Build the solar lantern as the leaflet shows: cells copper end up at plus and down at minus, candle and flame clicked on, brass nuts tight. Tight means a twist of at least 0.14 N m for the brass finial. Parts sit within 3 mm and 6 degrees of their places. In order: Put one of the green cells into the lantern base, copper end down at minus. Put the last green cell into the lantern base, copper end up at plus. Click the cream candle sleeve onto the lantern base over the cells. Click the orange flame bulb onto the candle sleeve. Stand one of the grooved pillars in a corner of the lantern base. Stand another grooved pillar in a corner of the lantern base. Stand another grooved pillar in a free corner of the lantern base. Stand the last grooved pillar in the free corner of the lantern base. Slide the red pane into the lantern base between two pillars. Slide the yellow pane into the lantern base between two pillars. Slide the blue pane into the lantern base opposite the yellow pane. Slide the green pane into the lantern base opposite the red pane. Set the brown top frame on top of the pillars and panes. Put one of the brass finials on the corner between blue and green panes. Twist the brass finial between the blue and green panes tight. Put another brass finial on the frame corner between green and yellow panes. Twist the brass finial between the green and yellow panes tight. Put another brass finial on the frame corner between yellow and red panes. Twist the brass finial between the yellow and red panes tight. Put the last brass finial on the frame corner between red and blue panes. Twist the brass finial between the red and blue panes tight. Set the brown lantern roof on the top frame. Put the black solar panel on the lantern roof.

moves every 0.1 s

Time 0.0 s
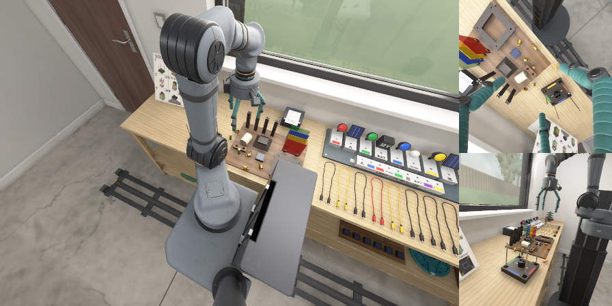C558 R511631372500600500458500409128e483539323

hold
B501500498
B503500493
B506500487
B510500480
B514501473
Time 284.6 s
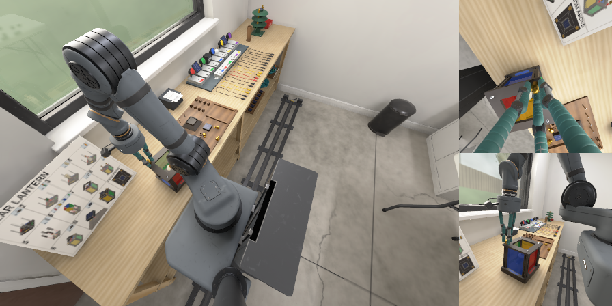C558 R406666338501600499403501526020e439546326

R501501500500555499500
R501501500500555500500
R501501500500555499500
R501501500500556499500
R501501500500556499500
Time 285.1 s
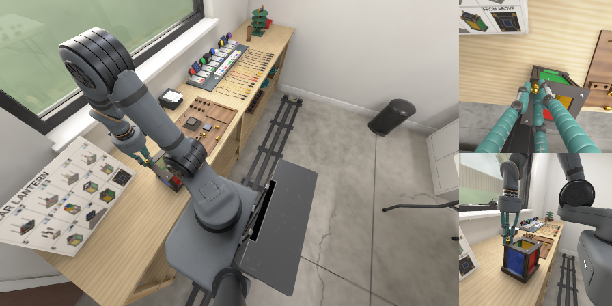C558 R406666338499600498474502597020e438545325

R501501500500551499511
R501501500500532499500
hold
hold
hold
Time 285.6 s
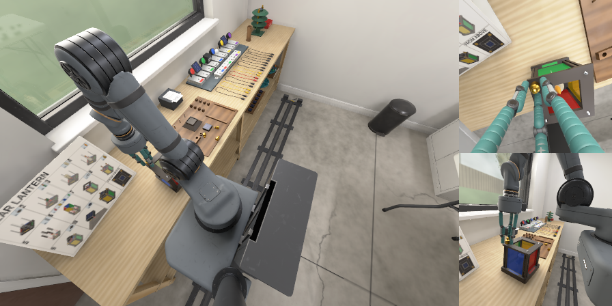C558 R406667338499600498513502599031e437545324

R499499500500500500500
hold
R500500500
hold
R500500499500496500500
R500500500500477500500
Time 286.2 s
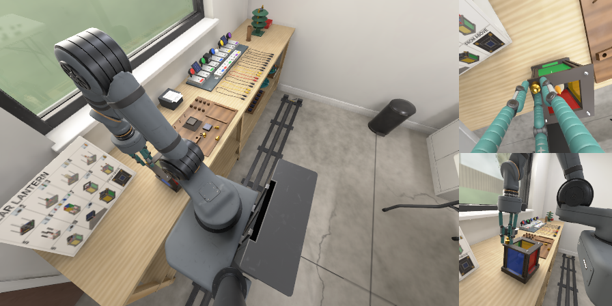C558 R406666338499600498511502599031e437545324

R500500500500456500500
R500500500500446500500
R500500501500445501500
R500500501499445501500
R500500500499445500500
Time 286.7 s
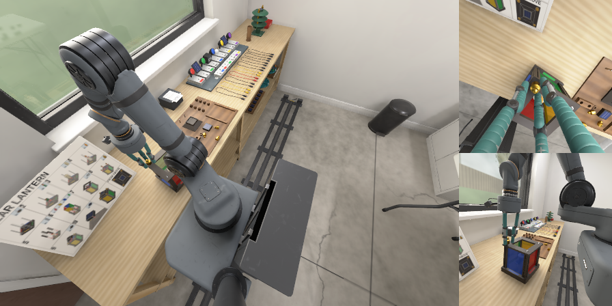C558 R406666339501600498426502567031e438545326

R500500500500445500500
R500500500500444500500
R501500500500444500500e505503503
R500500500499445500500
R500500501499445501500
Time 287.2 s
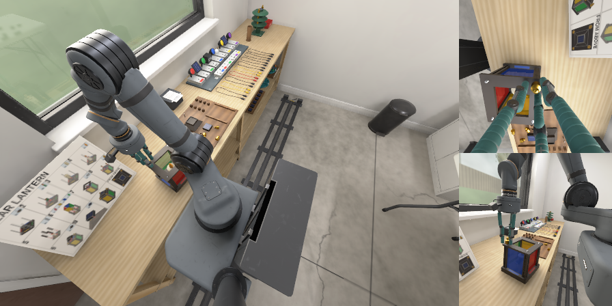C558 R406666338502600500402502478031e439546327

R500500500499445501500
R500500500500445500500
R500500500500445500500
R500500500500445500500
R500500500500445500500
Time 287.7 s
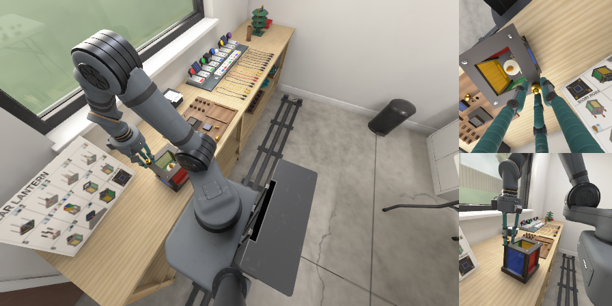C558 R406666338501600502480502402031e441547327

R500500500499445500500
R499500500499445500500
R500500500500445500500
R500500500500445500500
R500500500500445500500
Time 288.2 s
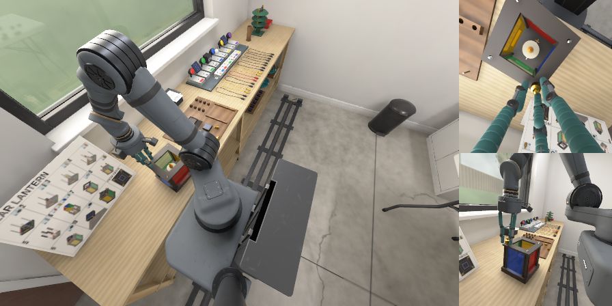C558 R406666338499600501574501433031e443547327

R500500500500445500500
R500500500500445500500
R500500500500445500500
R500500500499444500500
R500500500499448500469
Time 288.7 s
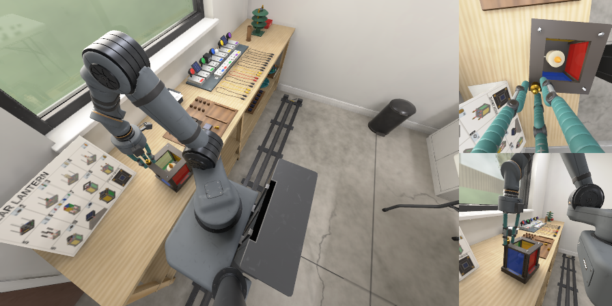C558 R406666338498600500595502531031e444548329

R500500500500468500500
R500500500500489500500
hold
hold
hold
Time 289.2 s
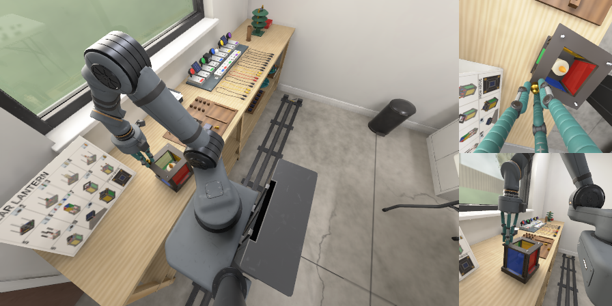C558 R406666338499600499582502557021e444548329

hold
hold
R500500500500504500500
R500500500500523500500
R500500500500544500500
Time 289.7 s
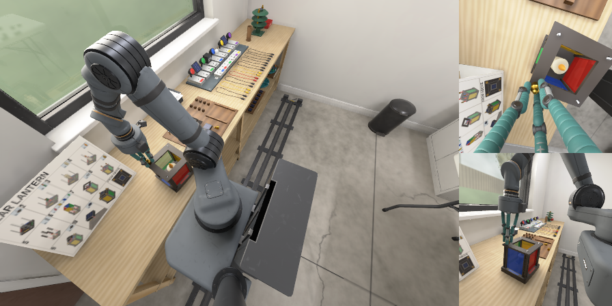C558 R406666338498600499590502544021e444548329

R500500500500553500500
R500501500500555500500
R500501501500555500500e499501500
R500501501500555499500
R500501501500556500500
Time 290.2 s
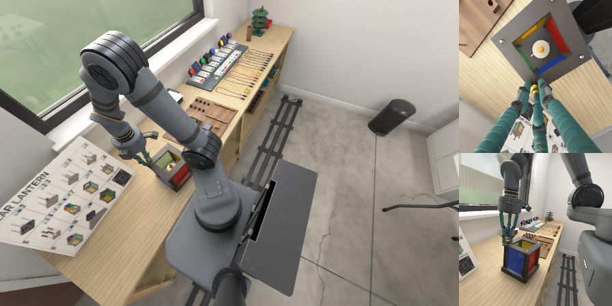C558 R405666338499600501584502446020e443548328

R500501501500556500500
R500501501500555500500
R500501501500555500500
R500501501500556500500
R501501501500556500500
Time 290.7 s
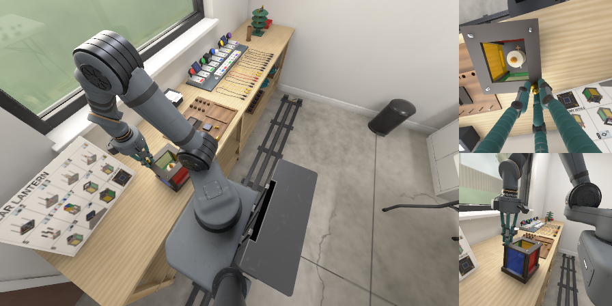C558 R406667338501600502495502400020e441547327

R501501501500555500500
R501501501500555500500
R501501501500556500500
R501501501500556500500
R501501501500555500500
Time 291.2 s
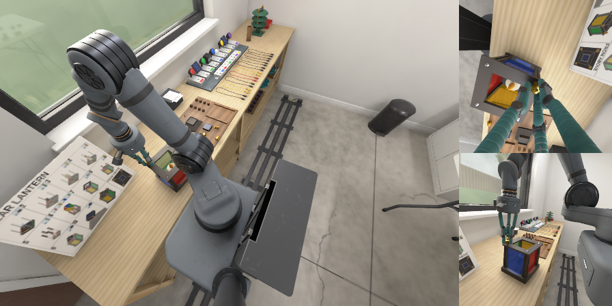C558 R406667338502600500411501455020e439546327

R501501501500555500500
R501501500500556499500
R501501500500556499500
R501501500500555500500e501500501
R501501500500555500500
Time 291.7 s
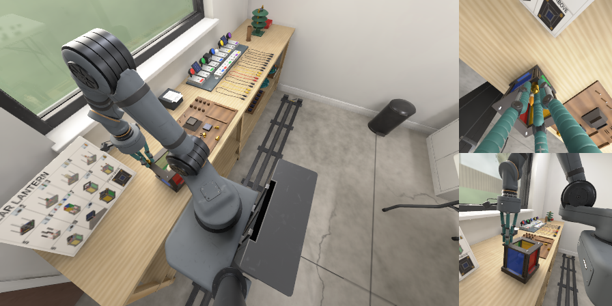C558 R406667338501600498411502545020e438546326

R501501500500556499500
R501501500500556499500
R501501500500555499500
R501501500500551499511
R501501500500532499500
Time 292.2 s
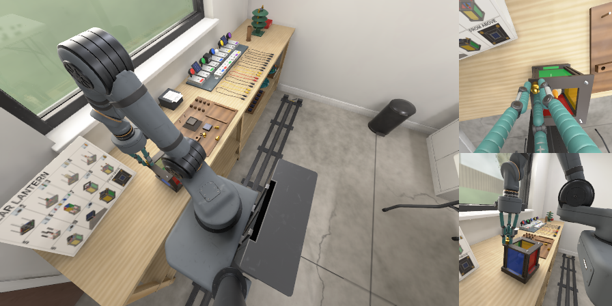C558 R406667339499600498503502600022e437545325

R500500500500511499500
hold
hold
hold
R500500500500477500500
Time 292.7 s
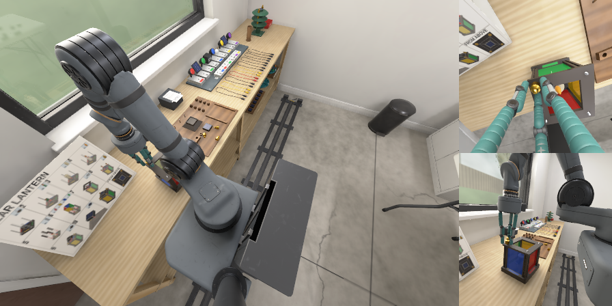C558 R406667338499600498513502599032e437545324

R500500500500454500500
R501500500500445500500
R500500500499444501500
R500500500499445501500
R500500500500445500500
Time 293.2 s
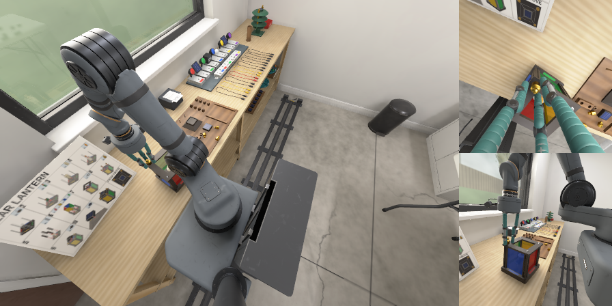C558 R406667338501600498426502567032e438546326

R500500500500445500500
R500500500500445500500
R500500501500445500500
R500500500499445500500
R500500500499445500500
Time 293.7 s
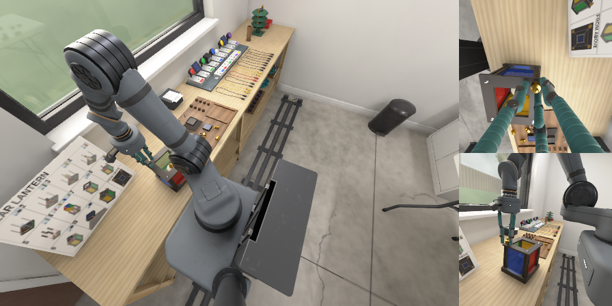C558 R406667338502600500405502469032e438546326

R500500500500445500500
R500500500500445500500e507502502
R500500500499445500500
R501500501499445500500
R500500500499445500500
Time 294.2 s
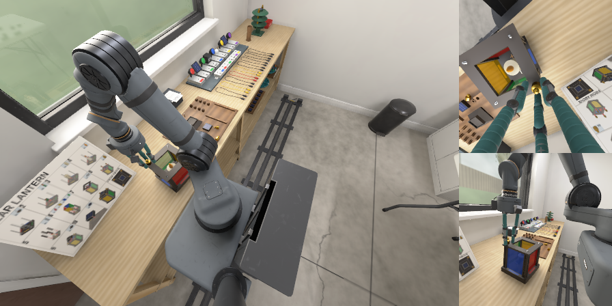C558 R406667338501600501479502402032e441547327

R499500500500445500500
R499500500500444501500
R500500500499444500500
R500500500499445500500
R500500500500445500500
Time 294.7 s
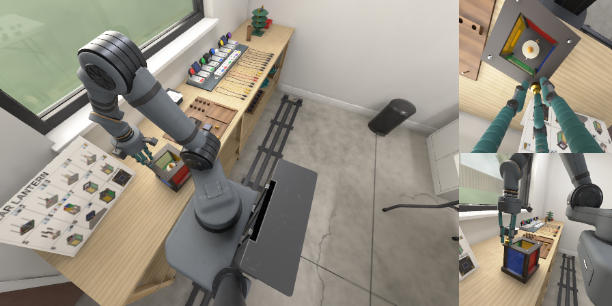C558 R406667338499600501567501426032e443547328

R500500500500445500500
R500499500500445500500
R500500500500445500500
R500500500500445500500
R500500500500448500469
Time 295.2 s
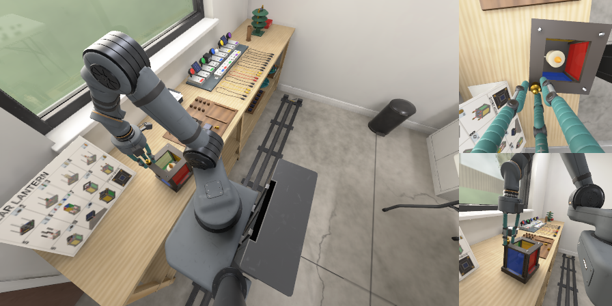C558 R406666338499600500595501531032e444548329

R500500500500468500500
R500500500500489500500
hold
R500500500
hold
